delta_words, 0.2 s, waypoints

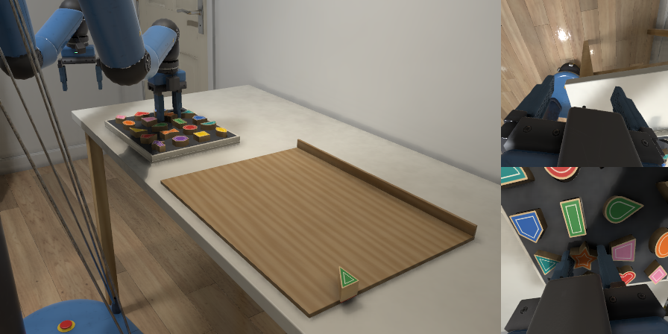R -222 424 1310, 0 100 0, -82 0 -58, 41. L -518 394 1493, 0 100 0, 97 0 23, 94. Base. Camera 462, 1 41 91, 100 -2 0

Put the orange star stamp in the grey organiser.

R down 3 tipaway 0 close 3 L right 0 B500500500
